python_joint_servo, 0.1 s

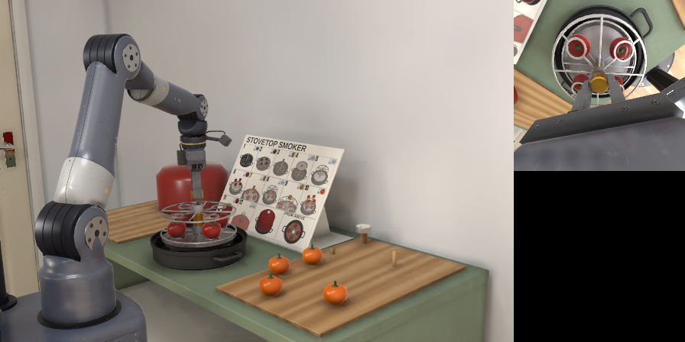R joints -25 31 78 0 71 -126, 490 200 174, 1 0 -100, -48 -88 0, 31. Torso joints 512. Base. Camera -413 -1142 562, 62 75 -20, 77 -64 -3
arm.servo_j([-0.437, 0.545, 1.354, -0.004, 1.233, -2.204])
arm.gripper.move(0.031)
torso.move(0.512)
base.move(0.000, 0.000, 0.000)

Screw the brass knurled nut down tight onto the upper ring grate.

arm.servo_j([-0.437, 0.548, 1.358, -0.004, 1.226, -2.204])
arm.gripper.move(0.025)
